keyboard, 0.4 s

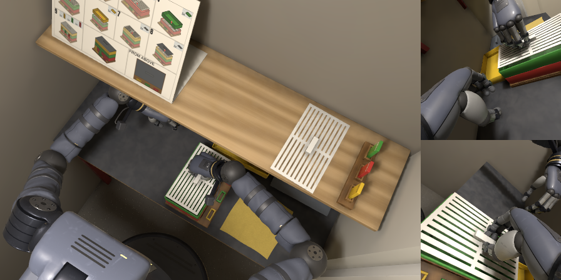R -5 1257 336, -1 100 2, -86 -2 52, 9, tips 16 34 124, 22 58 125, 4 58 125, -13 52 121, -27 53 110. L -120 1232 507, 17 98 -3, -97 17 17, 34, tips 15 -22 125, 21 -71 125, 4 -71 125, -12 -72 121, -27 -73 110. Base. Camera 2115, 2 94 35, 100 -3 0

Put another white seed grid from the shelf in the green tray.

R> f5 x9
